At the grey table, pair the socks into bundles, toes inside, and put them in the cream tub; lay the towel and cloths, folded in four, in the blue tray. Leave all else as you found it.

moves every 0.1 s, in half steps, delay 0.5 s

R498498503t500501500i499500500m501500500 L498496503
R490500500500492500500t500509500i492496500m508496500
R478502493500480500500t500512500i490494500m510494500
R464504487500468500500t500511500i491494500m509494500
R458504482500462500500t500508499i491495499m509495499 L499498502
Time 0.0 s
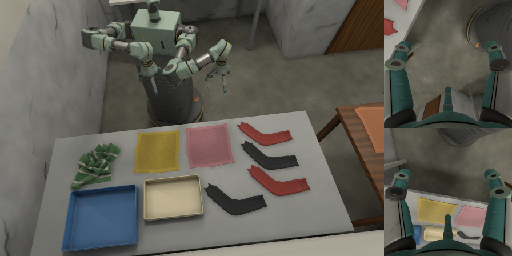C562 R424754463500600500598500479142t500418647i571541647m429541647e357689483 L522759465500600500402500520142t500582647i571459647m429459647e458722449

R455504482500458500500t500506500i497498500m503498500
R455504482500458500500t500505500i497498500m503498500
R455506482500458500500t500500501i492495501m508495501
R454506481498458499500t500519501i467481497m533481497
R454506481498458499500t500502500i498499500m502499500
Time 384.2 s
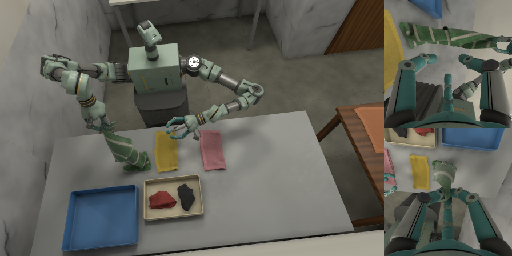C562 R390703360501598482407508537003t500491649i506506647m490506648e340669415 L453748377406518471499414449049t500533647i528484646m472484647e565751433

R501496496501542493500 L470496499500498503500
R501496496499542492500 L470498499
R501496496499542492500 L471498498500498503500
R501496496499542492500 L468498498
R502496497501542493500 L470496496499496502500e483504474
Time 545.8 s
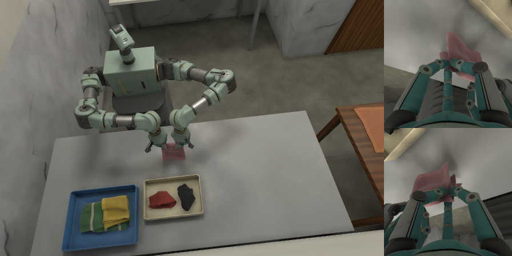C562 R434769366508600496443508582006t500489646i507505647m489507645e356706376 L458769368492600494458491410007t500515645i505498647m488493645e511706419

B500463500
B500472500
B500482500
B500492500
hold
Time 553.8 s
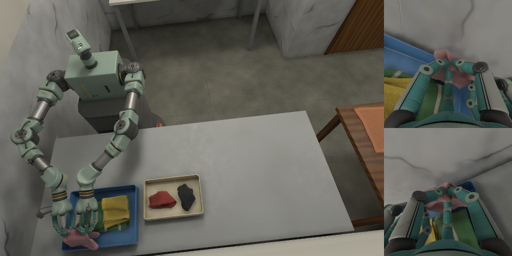C562 R338770263516545412447579531005t500488647i507504647m489505644e280732366 L363770265501545411454421460006t500516646i505499647m488495643e405732374

R498508542509500502500 L499506543507500501500
R497508539509500502500 L497508539509500502500
R497508536509500502500 L498508534509500502500
R498508534507500501500 L497510533509500502500
R498510532507500501500 L498510532507500501500
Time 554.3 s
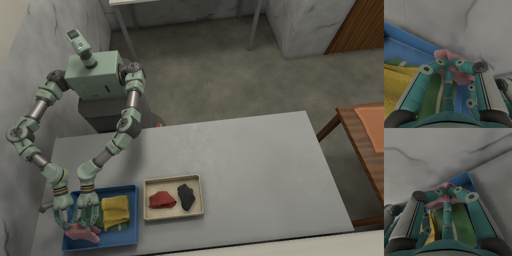C562 R337772271516549415447577535005t500488647i507504647m489505644e275729367 L362772273500549413454423456006t500516646i505499647m488495643e410727375

R498510529507500501500 L498512532507500501500
R498512529509500502500 L500512528507500501500
R497512526509500502500 L500510526509500502500
R499508520 L499506520507500501500
hold
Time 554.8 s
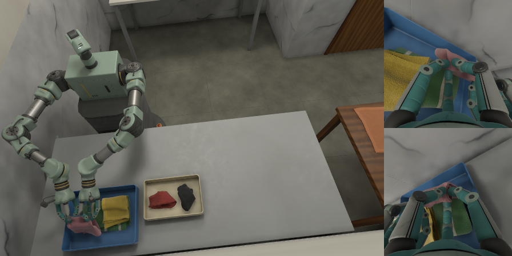C562 R337774278516554417446575539005t500488647i507504647m489505644e272728368 L361774280500554416455425452006t500516646i505499647m488494643e413725375

hold
hold
hold
hold
hold
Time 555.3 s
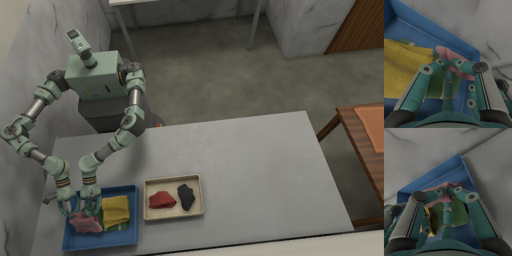C562 R336777282515558420445572542005t500488647i507504647m489505644e270727368 L361777284500558419455427448006t500516646i505499647m488494643e415725375

hold
L500498500
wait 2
L500496503
hold
L502496504
hold
R501500506503500500500 L502500507
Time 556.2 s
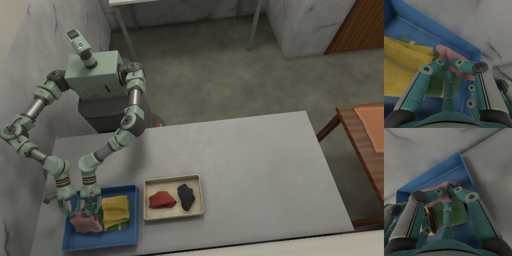C562 R336777282515559420445572543005t500488647i507504647m489505644e270727368 L361777285500559419455428447006t500516646i505499647m488494643e414725375

R500506513 L500506513503500500500
R499510520507502501500 L501512518507500501500
R500514523507502501500 L500514523509500502500
R499514524510500500500 L499514524509500502500
R499516524510500500500 L499514524509500502500
R499516524510500500500 L497516523510500500500
R498516522510500500500 L497516523510500500500
R498514522509500502500e507496498 L498516522510500500500
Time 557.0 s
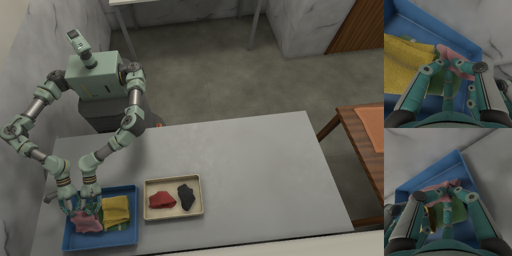C562 R336779285515561422446571545005t500488647i507504647m489505644e270727368 L361779286500561421455429446006t500516646i505499647m488494644e415725375

R498514522509500502500 L500514523509500502500
R500512523509500502500 L500512523509500502500
R500512523509500502500 L500512523509500502500
R498512522509500502500 L498512522509500502500
R498512519509500502500 L499512520510500500500
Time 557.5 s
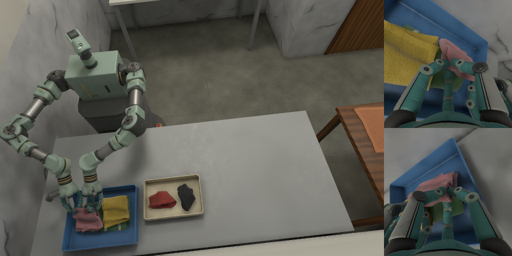C562 R336783289515566426445568550005t500488647i507504647m489505645e269727369 L360783291499566425456432441006t500515646i505499647m488494644e415725376

R499508517507500501500 L499510517
R500504513
L501502508
hold
R500498503
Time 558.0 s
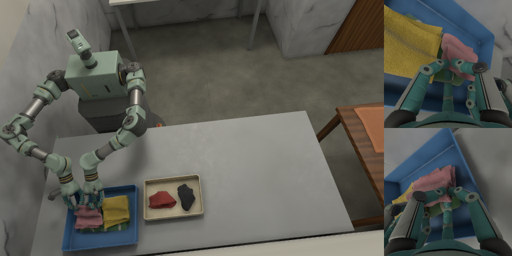C562 R336786292514570430445564553005t500489647i507504647m489505645e269726369 L360786294499570429456436437006t500515646i505499647m488494644e416725376

hold
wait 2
R500496503502500501500 L502496504502500501500i473514478
R502496504503500500500t500515491i481489485m517491489 Lt500486493i482509485m515508491
R502494504504500501500t500501497i498498495m504499498 L502494504504500501500t500497498i499499495m503501499
Rt500492500i510505500m494504502 Lt500505500i512492499m495496502
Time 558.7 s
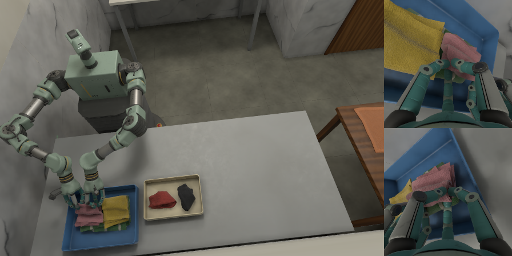C562 R335787294514572432445563555005t500489647i507504647m489505645e268726369 L360787296499572430456437436006t500515646i505499647m488494644e416725376

R501494506504500501500t500490500i512507500m492505502 L501494506504500501500t500506501i513491500m493496503
R499494507t500493501i510506501m494503502 L499494507504500501500i513491502
R501490508504500501500t500493501i508505501m493504501 L501490508504500501500t500506501i509494501m493497501
R501488508506500499500t500496500m496502500 L502488507504500501500t500504500i504497500m496498500
R501484508507500501500 L503484510506500499500t500502500m498499500
R500482510507500501500t500497500i503502500m497502500 L503482510507500501500t500504500i503498500m497498500
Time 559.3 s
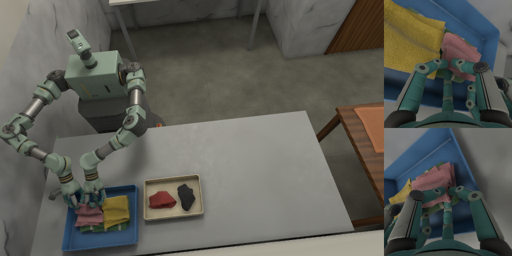C562 R335787294514573433444561556017t500482646i513507646m485509646e269726369 L360787296498573432456438435018t500519646i513493645m485491645e416725376

R499478512509500502500t500495500i504503500m496503500 L503478512508500499500t500505500i504498500m496498500
R499474514510502503500 L502476514510498500500m496498500
R498470516510502503500 L503470515511498499500
R496466518512502504500 L504466518513498500500
R496464518512502504500m499500500 L505462519513498500500i501500500
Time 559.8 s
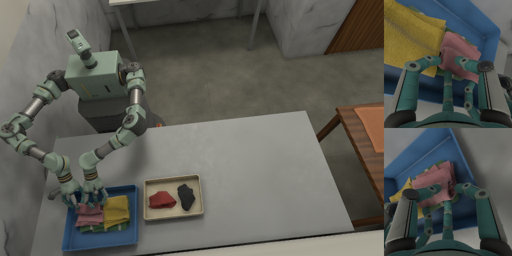C562 R335785295514576436444559558033t500475646i521512647m479512647e269724369 L360785297498576434456440433033t500525647i521487646m479488646e417723376

R498460519512502504500t500496500i504502500m496502500 L507460521514498498500t500504500i504498500m496498500
R499458520512502504500t500492500i507504500m493504500 L509456520514498498500t500508500i508496500m493496500
R502454520512502504500 L514454521514498498500i507496500
R507450521512502504500 L521450522512498497500
R511446521513502506500m498501500 L531446522512498497500
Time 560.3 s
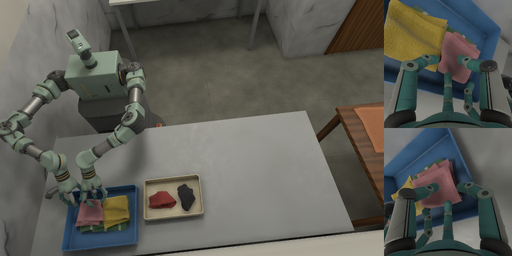C562 R335780298511580442444554563042t500471646i525515647m475515647e269719370 L360780300499580440457446428041t500529646i525486646m475486647e416719377

R514442521513502506500 L540442524512498497500
R517440521512502504500 L541442522512498497500
R513454516 L532456518
L518474512506498499500
hold
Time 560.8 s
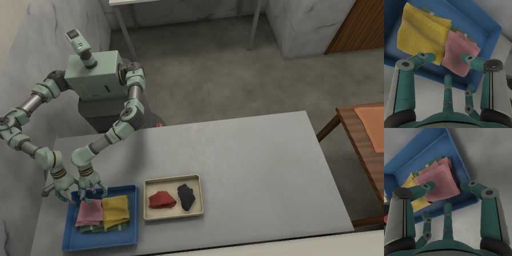C562 R335772301508585448443547568057t500463646i531518647m469518647e272712371 L363771304501585448457453423057t500537647i532482646m468482647e418712378

R500494503502500501500
hold
hold
hold
R511492524503500500500t500496500i504502500m496502500 L526492525503500500500t500504500i504498500m496497500
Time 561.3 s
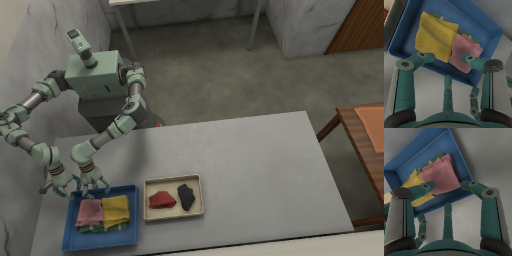C562 R337764304506588453443542571058t500463646i532519647m468518647e275706371 L369764307503588453458458420058t500537647i532482646m468482647e421706381

R521488542504500501500t500489500i510505500m490506500 L551488545504500501500t500511500i509494500m490494500
R530484559506500502500 L573482563507500501500i509495500
R533482567506500502500 L582482570507500501500
R535482569509500502500 L584480574507500501500
R535482569509502502500 L583482573510500500500
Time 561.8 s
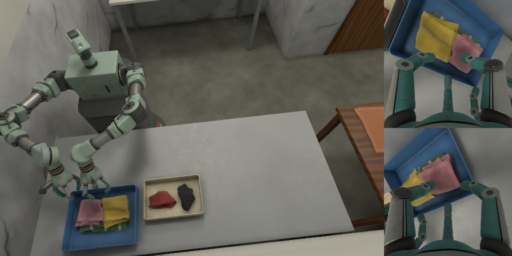C562 R337764304506588454443541571059t500462646i532519647m468519647e275706371 L369764307503588453458459419059t500538647i533481646m468481647e421706381

R533482567509502502500 L580482573510500500500
R532482569509500502500 L580482573510500500500
R532480569507500501500 L581482575508500499500
R532480569509500502500 L581482575508500499500
R533480567507500501500 L581482575508500499500
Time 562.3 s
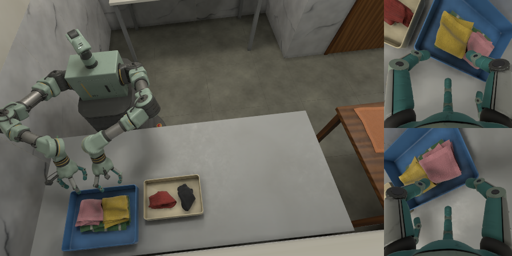C562 R343761316505591458443537573079t500452646i541523647m459524647e278701373 L385761320502590457458462418079t500548647i541476646m459476647e438702388

R532482569509500502500 L583482573510498500500
R532482569509500502500 L581482572
R532482569509500502500 L580482573510498500500
R533482567507500501500 L580482573508500499500e561496571
R530484565507500501500 L575482570508500499500
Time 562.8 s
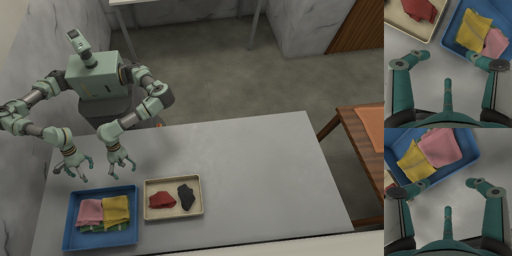C562 R350758329504593463443533575079t500452646i541523647m459524647e281697374 L401758334502593462458467416079t500548647i541476646m459476647e454699399

R521488547 L554486551
R510490529504500501500 L529490531
L510494513503500500500
hold
hold
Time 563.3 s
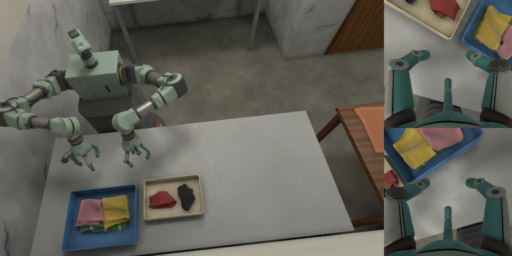C562 R357755342503595467442528577079t500452646i541523647m459524647e286693376 L417755348503594467458471414079t500548647i541476646m459476647e468699414

hold
hold
hold
R496498502 L496496502
hold
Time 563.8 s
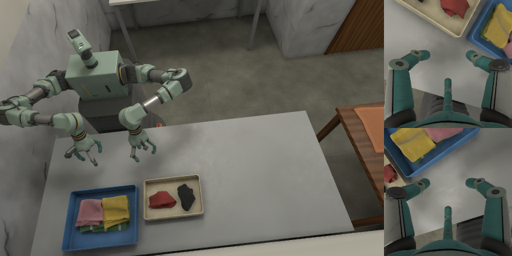C562 R358754345503595469442526577079t500452646i541523647m459524647e288692376 L421754351502595469458473413079t500548647i541476646m459476647e471699417

hold
hold
hold
hold
hold
hold
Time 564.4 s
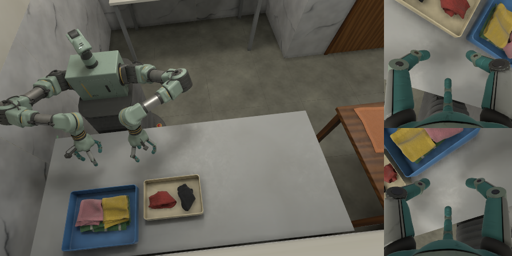C562 R358754346503595469442526577079t500452646i541523647m459524647e288692376 L421754351503595469458473413079t500548647i541476646m459476647e471699417

hold
hold
hold
hold
hold
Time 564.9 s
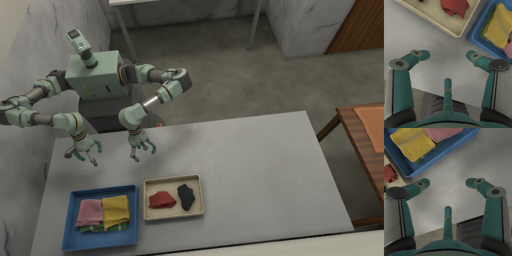C562 R358754346503595469442526577079t500452646i541523647m459524647e288692376 L421754351502595469458473413079t500548647i541476646m459476647e471699417

hold
hold
hold
hold
hold
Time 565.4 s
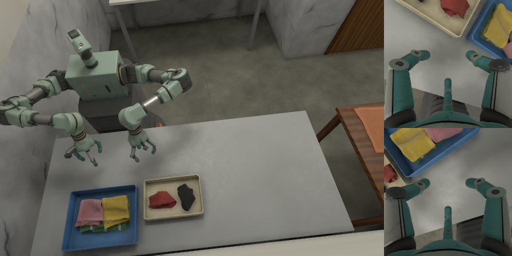C562 R358754346503595469442526577079t500452646i541523647m459524647e288692376 L421754351502595469458473413079t500548647i541476646m459476647e471699417

done
